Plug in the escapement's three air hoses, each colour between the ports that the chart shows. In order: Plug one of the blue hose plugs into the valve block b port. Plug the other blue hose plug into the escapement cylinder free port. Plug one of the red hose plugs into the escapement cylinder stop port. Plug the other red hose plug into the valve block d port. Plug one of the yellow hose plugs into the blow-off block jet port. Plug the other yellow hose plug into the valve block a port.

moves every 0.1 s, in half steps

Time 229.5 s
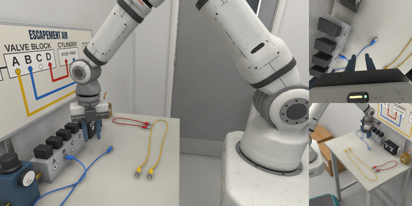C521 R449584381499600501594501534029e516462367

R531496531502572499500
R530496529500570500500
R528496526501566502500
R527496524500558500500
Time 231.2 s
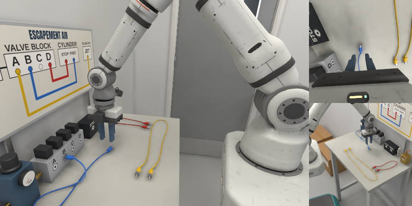C521 R458592390500600502595501469029e516463373

R504570507
R502552503
R501534502
R501516502
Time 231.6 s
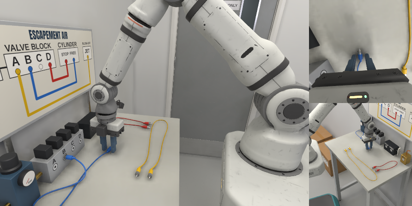C521 R458604391500600502595501469029e510469375

hold
R502500499500500500472
hold
hold
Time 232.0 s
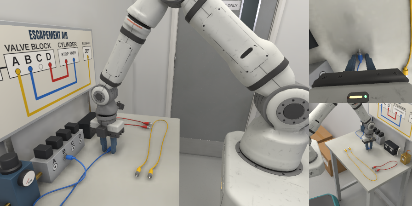C521 R458604391500600502595501469025e510470375

R500500500
hold
hold
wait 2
R500480500500496500500
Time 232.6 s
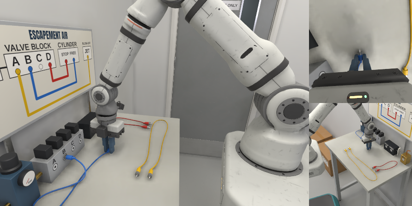C521 R458604391500600502595501469012e510470375

R499458503500490500500
R499442519500472500500
R498444538499450498500
R496460555499436498500
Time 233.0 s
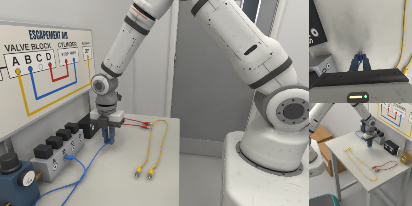C521 R458595394500600502599501488012e515465375

R495478560499430498500
R495490560500430500500
R495496562498428501500
R497498561500428500500
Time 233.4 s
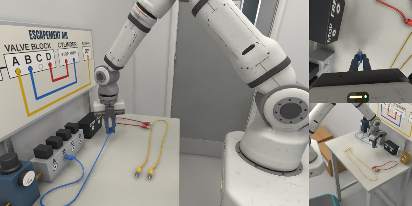C521 R457592407499600501593500536012e516465382

R495500562500428500500
R495500560500428500500
R493502561499430498500
R488502561500430500500
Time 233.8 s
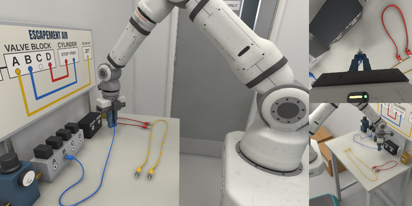C521 R456592419499600501565500576012e516469388

R485506559500430500500
R474510553500434500500
R468514545500442500500
R464516529500458500500
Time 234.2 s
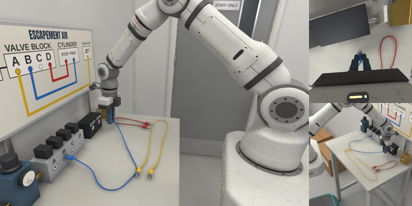C521 R451594430499600500525500597012e513475394

R469516515500476500500
R481510503502490499500
hold
hold
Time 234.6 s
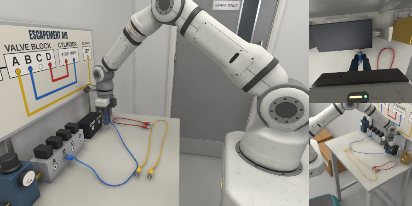C521 R447596432500600501514499599012e510479395

R500498500
hold
hold
hold
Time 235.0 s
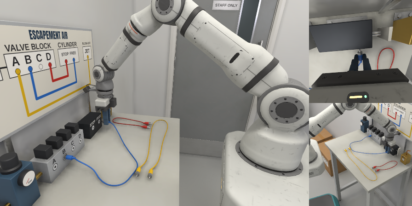C521 R447596432500600501514499599012e510479395

R494500501499500503500
R487500501
R485500502499500503500
R487498501
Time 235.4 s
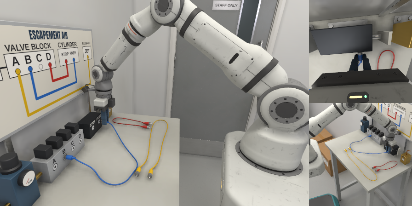C521 R445596432498600500514500599012e509480395

R486498503499500503500
R483498503
R479498503500500504500
R472498504503500505500
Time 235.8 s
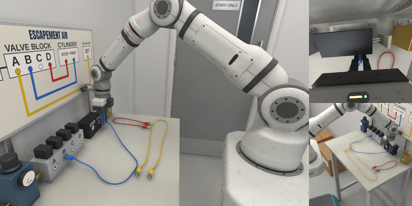C521 R443596432498600499514501599012e508482396

R468498504502500508500
R464498506
R466498505
R462498505
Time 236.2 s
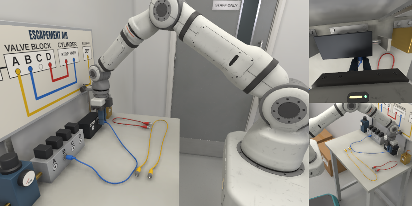C521 R442596432499600499514501599013e507484396

R462498505503500510500
R466498505
R477498504502500508500
R488498502503500505500
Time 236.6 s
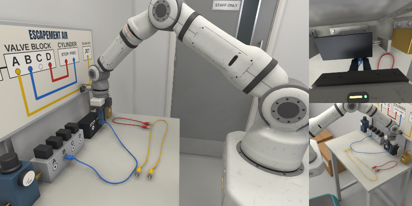C521 R441596433499600499514501599012e507484396

R496498500502500503500
R503498501
R504498500
hold
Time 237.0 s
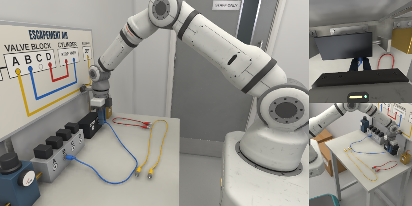C521 R441596433498600500514500599012e508482396

hold
R502498499
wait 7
R502498499500500500516
hold
hold
